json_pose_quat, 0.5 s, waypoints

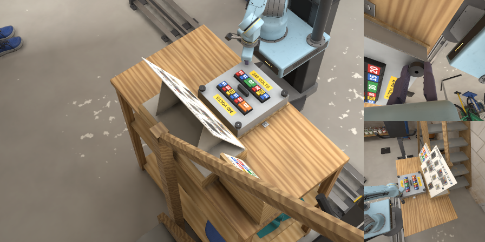R 344 155 85, 1 0 -100, -76 -65 -1, 25. Base. Camera 1253 1090 1613, -27 -47 -84, -81 59 -6
{"arm": {"position": [0.344, 0.155, 0.085], "rotation": [0.002, -0.909, 0.418, -0.002], "gripper": 0.025}, "base": [0.000, 0.000, 0.000]}

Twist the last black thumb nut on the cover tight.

{"arm": {"position": [0.342, 0.167, 0.085], "rotation": [0.004, -0.601, 0.799, -0.001], "gripper": 0.000}}
